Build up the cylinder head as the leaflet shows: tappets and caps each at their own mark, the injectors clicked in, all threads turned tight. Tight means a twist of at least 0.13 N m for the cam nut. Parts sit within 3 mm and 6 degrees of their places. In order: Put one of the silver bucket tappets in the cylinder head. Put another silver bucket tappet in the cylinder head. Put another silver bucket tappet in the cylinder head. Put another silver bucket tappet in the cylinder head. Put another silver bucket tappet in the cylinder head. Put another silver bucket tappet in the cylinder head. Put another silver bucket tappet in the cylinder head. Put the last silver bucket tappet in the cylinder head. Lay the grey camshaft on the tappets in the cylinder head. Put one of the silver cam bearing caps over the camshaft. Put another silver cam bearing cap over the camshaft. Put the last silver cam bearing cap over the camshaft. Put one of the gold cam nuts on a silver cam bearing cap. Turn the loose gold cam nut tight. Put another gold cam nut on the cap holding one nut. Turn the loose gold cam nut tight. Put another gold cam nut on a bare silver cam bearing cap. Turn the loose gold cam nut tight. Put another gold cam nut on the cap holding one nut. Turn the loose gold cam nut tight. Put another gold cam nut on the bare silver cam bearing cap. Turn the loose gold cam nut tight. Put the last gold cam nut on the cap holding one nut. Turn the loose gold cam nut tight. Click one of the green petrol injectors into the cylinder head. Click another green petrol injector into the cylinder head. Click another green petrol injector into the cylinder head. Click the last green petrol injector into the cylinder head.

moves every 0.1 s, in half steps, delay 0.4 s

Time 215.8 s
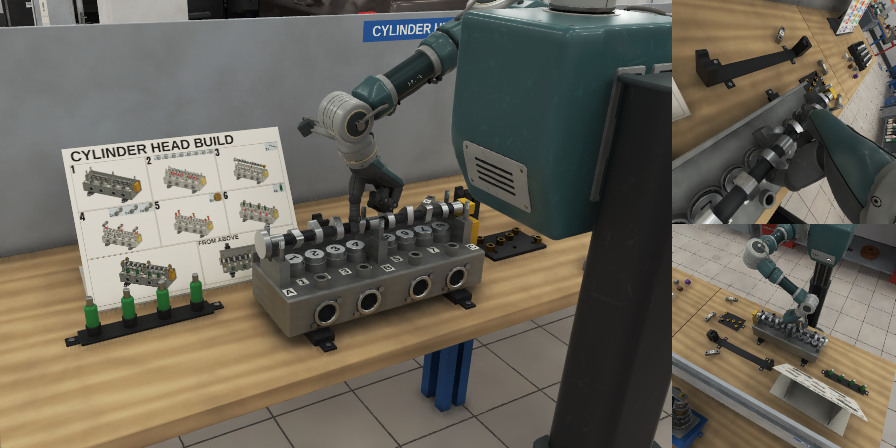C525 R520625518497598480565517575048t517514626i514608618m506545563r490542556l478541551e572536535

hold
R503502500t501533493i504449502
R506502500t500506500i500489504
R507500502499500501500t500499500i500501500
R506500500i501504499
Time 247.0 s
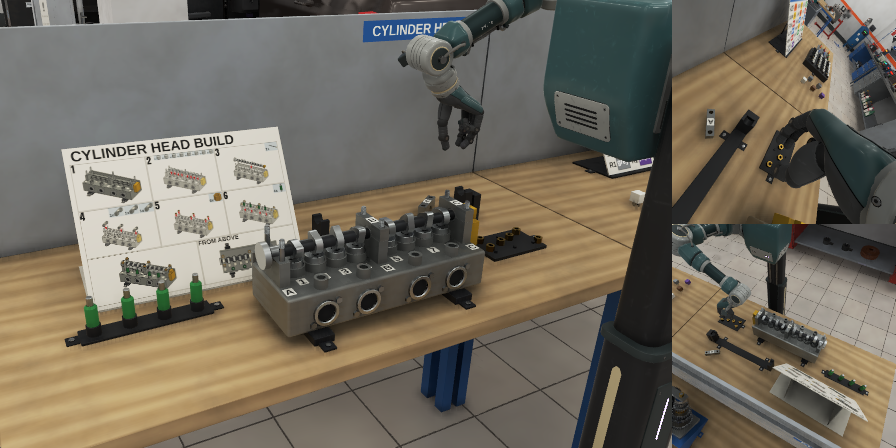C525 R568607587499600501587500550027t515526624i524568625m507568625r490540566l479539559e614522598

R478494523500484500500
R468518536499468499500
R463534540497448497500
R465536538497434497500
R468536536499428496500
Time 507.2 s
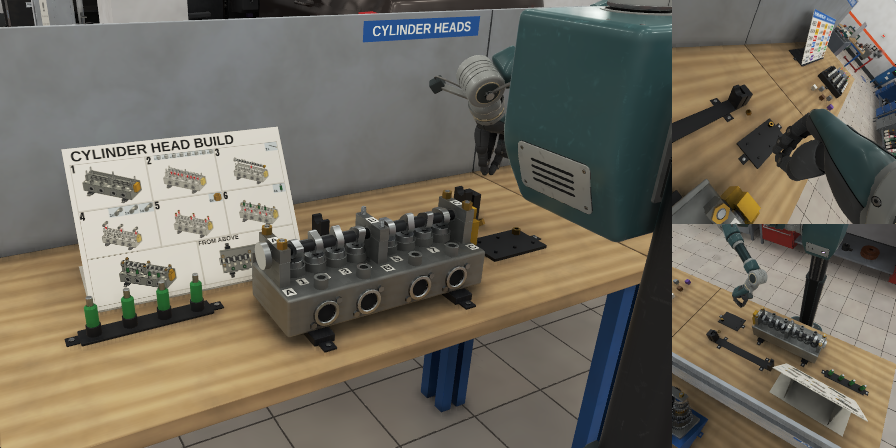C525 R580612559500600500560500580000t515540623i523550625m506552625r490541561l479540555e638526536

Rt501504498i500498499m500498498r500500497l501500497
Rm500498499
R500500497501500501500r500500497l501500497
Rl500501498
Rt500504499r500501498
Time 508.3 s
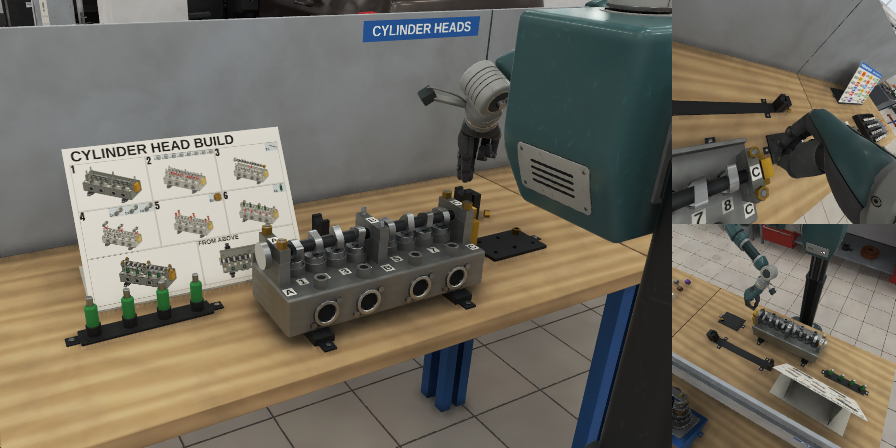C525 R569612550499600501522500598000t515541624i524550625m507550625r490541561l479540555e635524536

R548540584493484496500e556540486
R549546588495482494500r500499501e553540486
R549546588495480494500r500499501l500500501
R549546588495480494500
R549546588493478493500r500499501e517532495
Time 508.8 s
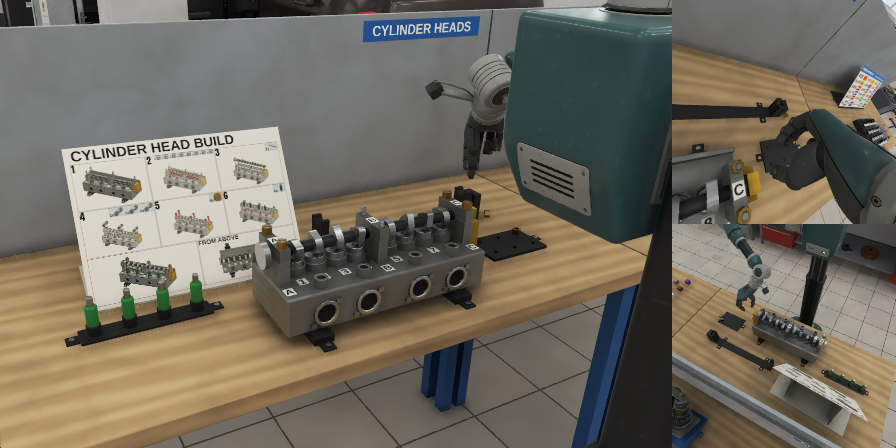C525 R574612559501600499518501598036t515521624i524572625m507573625r490542564l479540557e644526534

R551546587493480493500l501499501e507534499
R551546587496480493500
R549546588496480493500
R548546587496480493500
R544546579496482493500
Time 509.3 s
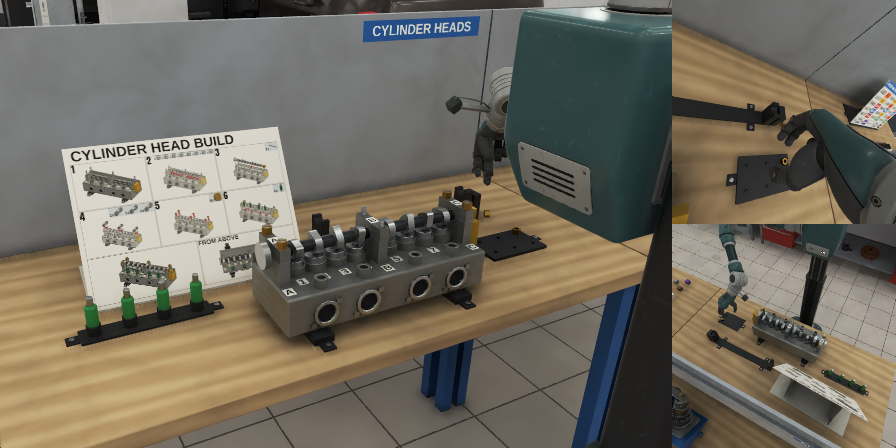C525 R586622579506600493503507600040t515519625i524574625m507574625r490540565l478540559e652534532

R539544571497484494500
R529546552499490496500
R519548532
R508544512
R501534501
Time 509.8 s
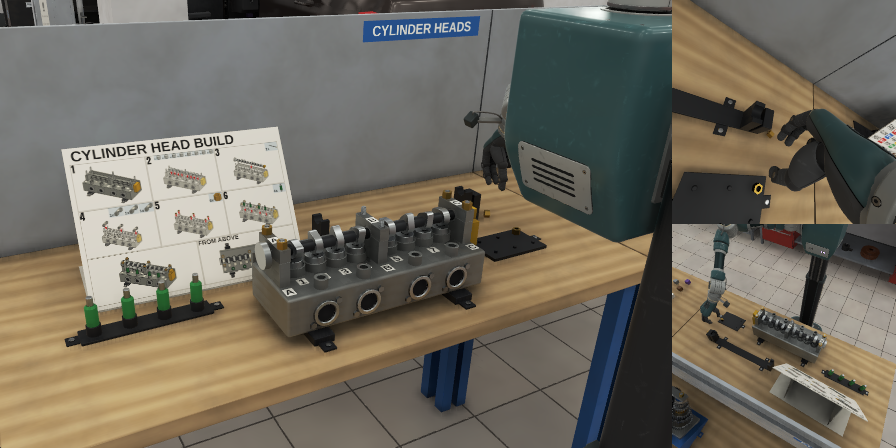C525 R601636603515598489485514598040t515519625i524574625m507574625r490540566l479539560e648541534

R500524497
R497520497
R499512496
R499504496
hold
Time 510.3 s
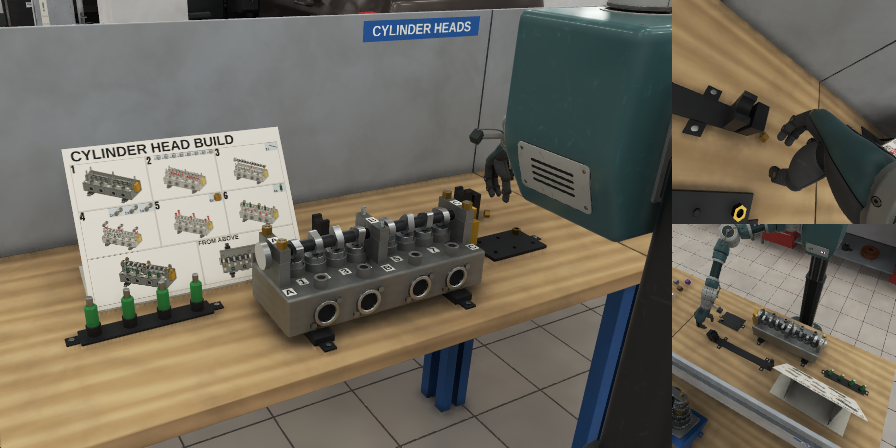C525 R606647612518598488481515597040t515519625i524574625m507574625r490540566l479539560e641550536

hold
hold
R499506496
R500514494
R500518494
R500516494
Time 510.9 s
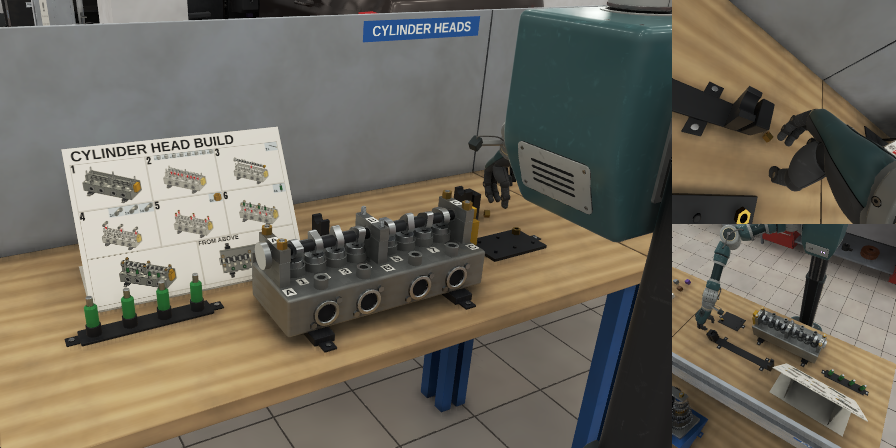C525 R605650612518598489481515597040t515519625i524574625m507574625r490540566l479539560e639552536

R499512496
R499510496
R499508496
R500506494
R503504494
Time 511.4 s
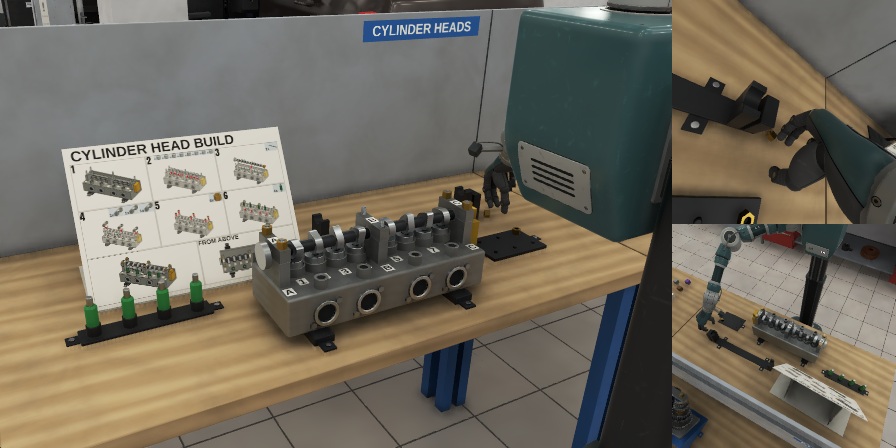C525 R606654612518598489481515597040t515519625i524574625m507574625r490540566l479539560e638554536

R509504495i500501501
R513504493
R516506493
R513508493i500502501
R509508495
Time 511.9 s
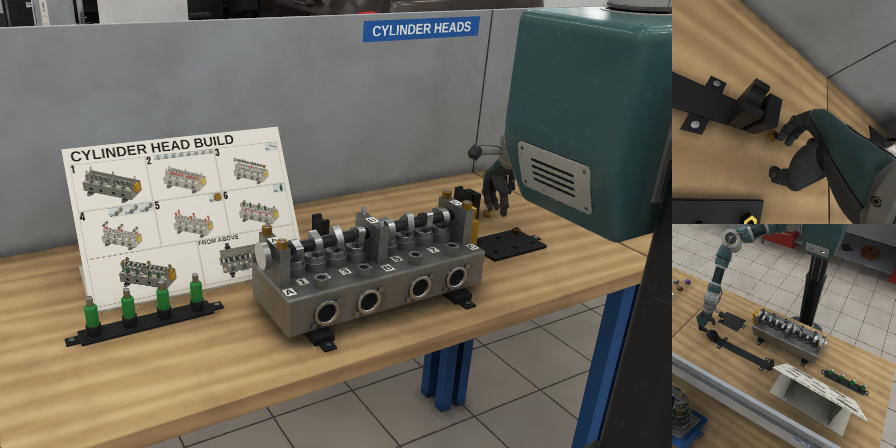C525 R606655612517598489481514597039t515519625i524574625m507574625r490540566l479539560e637555535

R507502496
R509502495
R510500493
R510498493i500499499
R512490495
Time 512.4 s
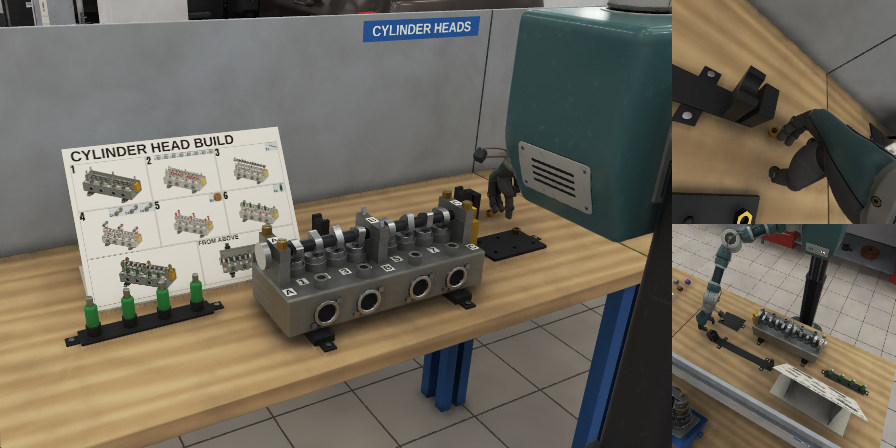C525 R609657612518598489481515597040t515519625i524575626m507574625r490540566l479539560e638556535

R513480496
R510466496
R504454496
R500458494
R499470496
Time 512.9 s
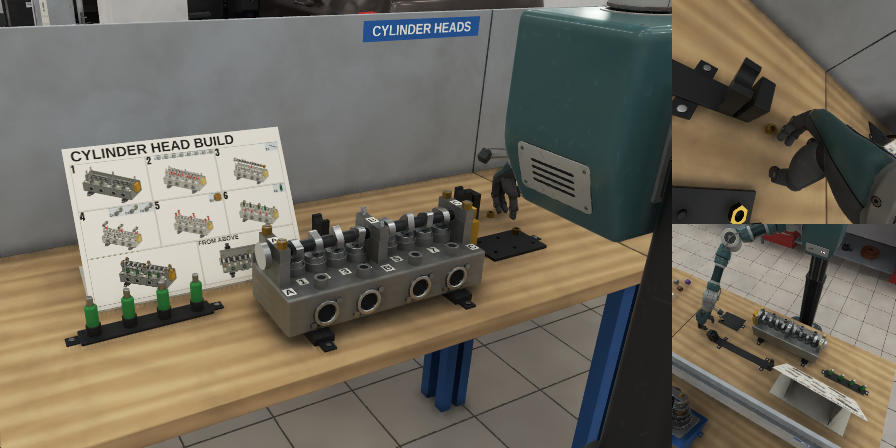C525 R612657612518598489481515597039t515519625i524574625m507574625r490540566l479539560e640556535

R499486496500498500500
hold
hold
hold
R492500500503512503500t500505500i500496500m500495500
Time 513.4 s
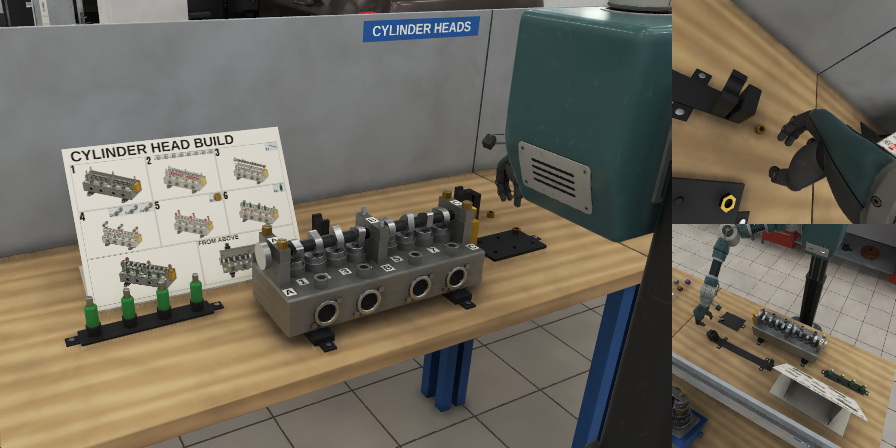C525 R613649612518598489481515597039t515519625i524574625m507574625r490540566l479539560e645550534

R487500504506522503500
R483502505508530506500t500505500i500496500
R484502507508534506500t500503499i500499500e471506508
R486502505510538507500t501508498i500497500m500497499r500501498l500501498e471506508
R486500505510538507500t500501500i500499500m499500500r500501500l500501500
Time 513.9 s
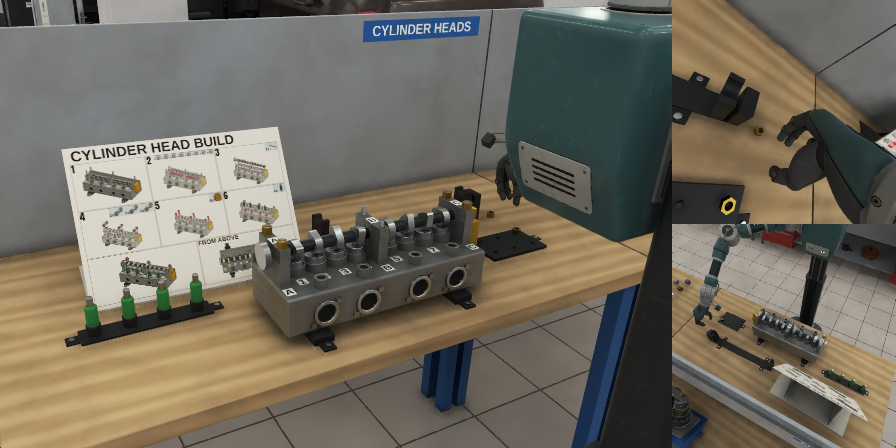C525 R612648612517598489483514597038t515520625i524573625m507573625r490540566l479539560e645550534

R487502504510538507500t500498500
R487502504510536507500m500501501r500500501l500500501
R486502505510536507500
R486500505507536507500
R486502505505530506500
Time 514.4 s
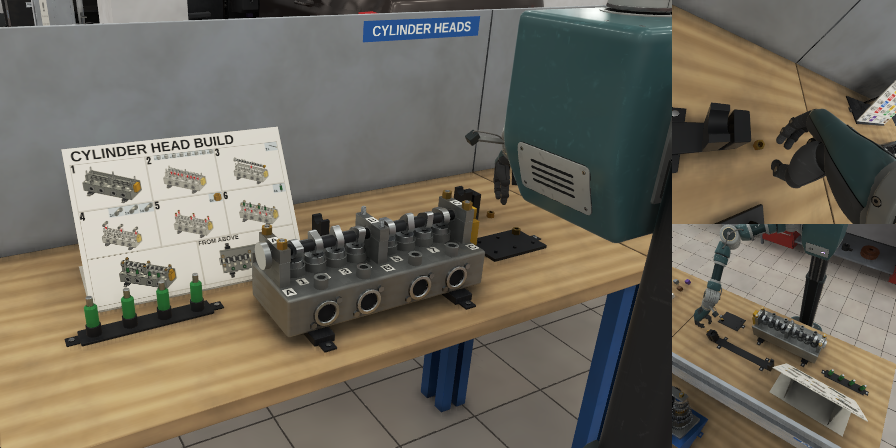C525 R608649615507600493515506599025t515528624i524568625m506568625r490541565l479540559e639551536

R487502504506522503500
R490500501504512502500
hold
hold
hold
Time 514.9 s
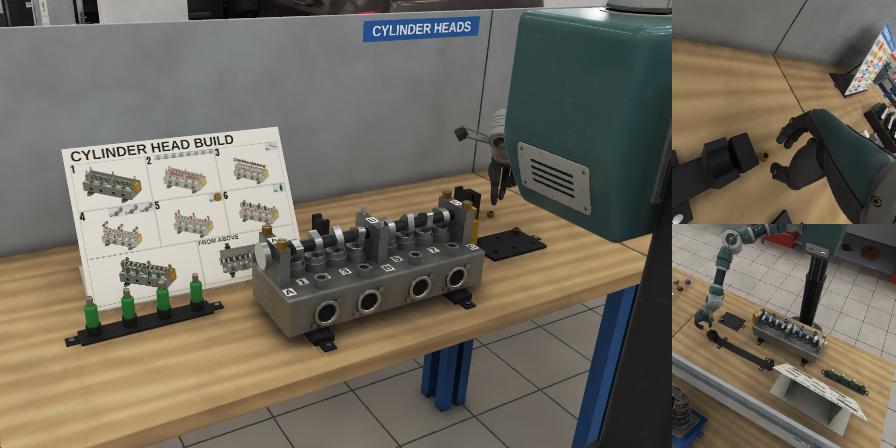C525 R604650617500600499542501591029t515525624i524569625m506569626r490541566l479540560e633554537

R499512496
R497526494
R499538493
R500540494
R500534494
R499522496
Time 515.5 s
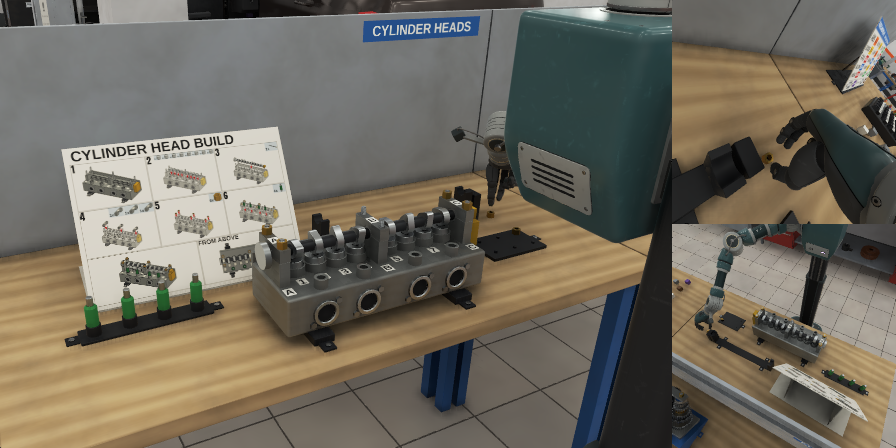C525 R603652618500600500545500589029t515525624i524569625m506569626r490541566l479540560e631556537

hold
R499500496
hold
hold
Rt500504501i500496501m500494500
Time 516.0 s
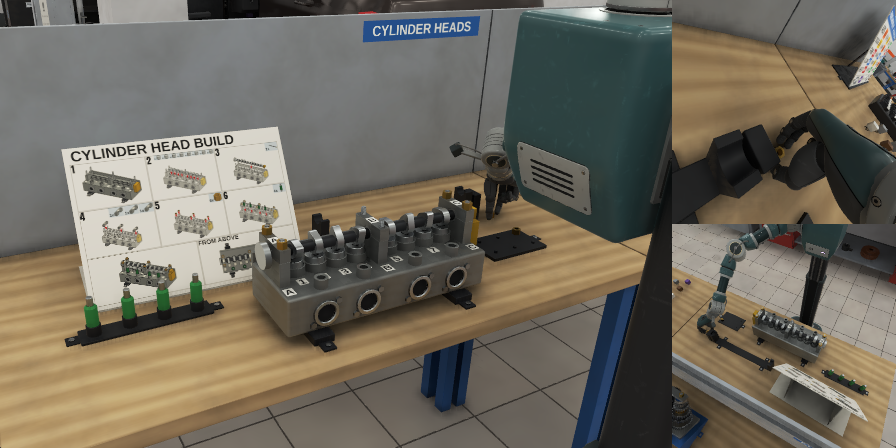C525 R603660618500600500545500589029t515524624i524569625m506569626r490541566l479540560e626562536

hold
Rt500504500i500495500
Rt500505500i500493500m500494500
Rt500505500i500493500m500494500
Ri500494500m500494500
Ri500495500m500494500
Rt500500499i500498499m500494499
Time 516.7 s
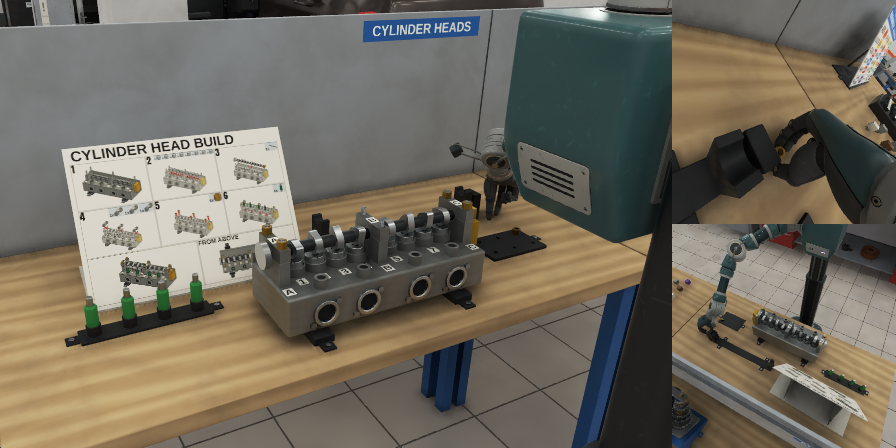C525 R603660618500600500545500589021t515528625i524565626m506563626r490541566l479540560e626563536

Rt500504499i499496499m500499499
Rt501509497i499495498m500499498r500500499l500500499
Rt501513497i499493498m500499499r500500497l500500497
Rm499497499
R499492496t502510498r500500497l501500497
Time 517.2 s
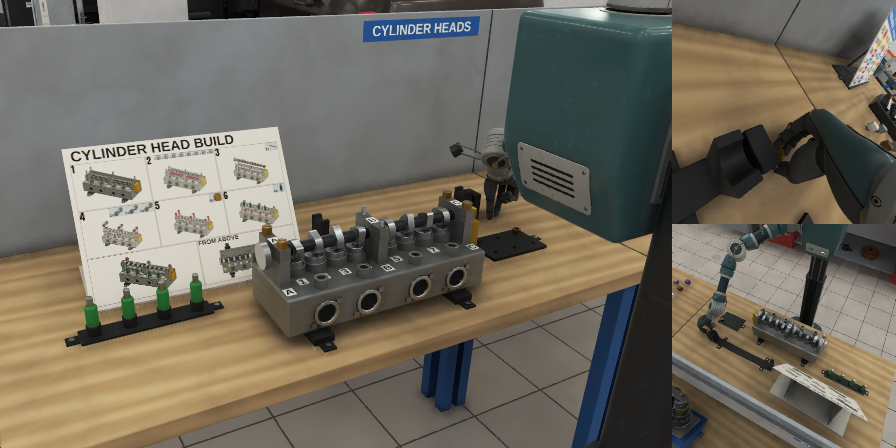C525 R603660618500600500545500589012t515530625i524559626m507555626r490541566l479540560e626562536

R499482496r500500497l501501498
R500466497i498492497l501501498
R500450497r500500497l500500498
R499428493500498500500
R495408488500496500500r500500497l500500498
